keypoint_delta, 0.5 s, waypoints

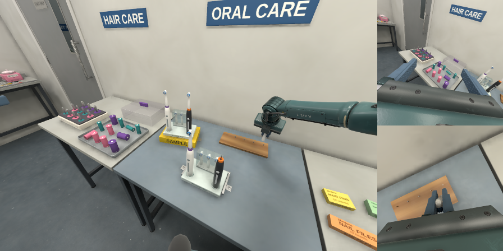R 382 413 529, 30 89 35, 76 -1 -64, 12. L -484 129 271, -16 19 97, 98 -4 18, 110. Base. Head -3 34. Camera 521, 0 57 82, 100 0 0

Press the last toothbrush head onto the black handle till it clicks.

R368425390499500498483500516 L500500500 B500500500
